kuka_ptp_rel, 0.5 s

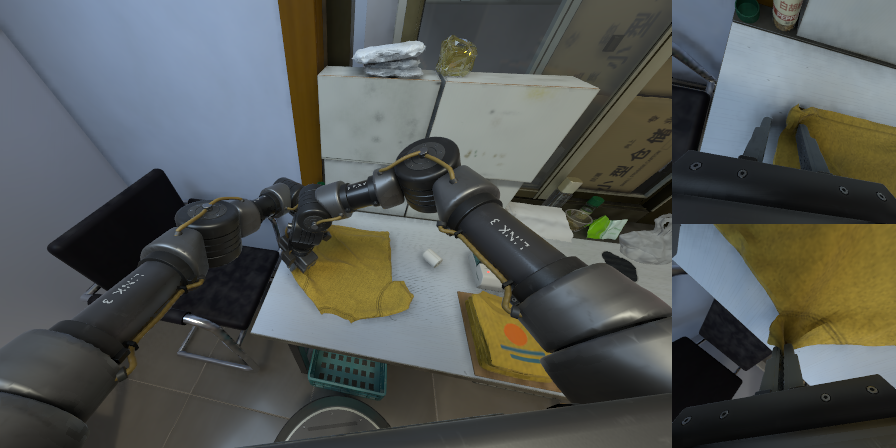R joints 91 -5 -118 80 -43 -2 45, 540 92 56, 15 31 -94, -71 -62 -32, 3. L joints 76 -5 -99 36 -47 -10 -68, 731 2 22, 43 -19 -88, -30 -95 6, 35. Torso joints 701. Base. Camera 131 -8 648, 70 -7 -71, -9 -100 0

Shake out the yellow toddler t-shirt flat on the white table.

R: GRIP(1.1)
L: PTP_REL {A1 -0.33, A2 -0.33, A3 -0.17, A4 -0.72, A5 0.30, A6 0.25, A7 -0.28}
L: GRIP(29.8)
